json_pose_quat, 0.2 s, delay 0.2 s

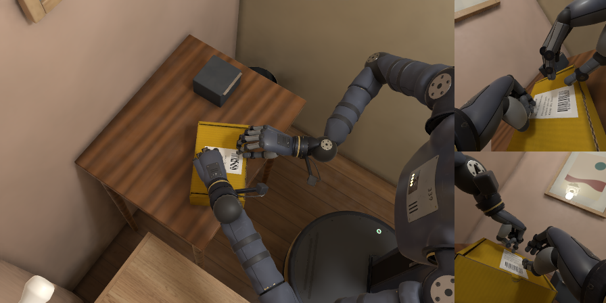R 521 -116 125, 79 15 -60, 61 0 80, 15, tips 16 31 124, 21 60 125, 4 62 125, -13 62 122, -28 64 109. L 608 -85 97, 25 -43 -87, -44 75 -50, 0, tips 21 -44 80, 17 -47 124, 6 -44 75, -10 -40 67, -23 -38 59. Base. Camera 492 411 1264, 6 -41 -91, -98 -21 3
{"right": {"position": [0.521, -0.116, 0.125], "rotation": [0.266, 0.609, 0.654, 0.361], "gripper": 0.015, "thumb": [0.016, 0.031, 0.124], "index": [0.021, 0.060, 0.125], "middle": [0.004, 0.062, 0.125], "ring": [-0.013, 0.062, 0.122], "little": [-0.028, 0.064, 0.109]}, "left": {"position": [0.608, -0.085, 0.097], "rotation": [0.067, -0.255, 0.932, -0.249], "gripper": 0.000, "thumb": [0.021, -0.044, 0.080], "index": [0.017, -0.047, 0.124], "middle": [0.006, -0.044, 0.075], "ring": [-0.010, -0.040, 0.067], "little": [-0.023, -0.038, 0.059]}, "base": [0.000, 0.000, 0.000]}

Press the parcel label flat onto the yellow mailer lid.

{"right": {"position": [0.531, -0.118, 0.142], "rotation": [0.230, 0.544, 0.725, 0.355], "gripper": 0.004, "thumb": [0.016, 0.035, 0.124], "index": [0.021, 0.059, 0.125], "middle": [0.004, 0.060, 0.125], "ring": [-0.013, 0.061, 0.122], "little": [-0.027, 0.064, 0.109]}, "left": {"position": [0.602, -0.032, 0.101], "rotation": [0.083, -0.314, 0.914, -0.245], "index": [0.017, -0.046, 0.124], "little": [-0.022, -0.038, 0.059]}}
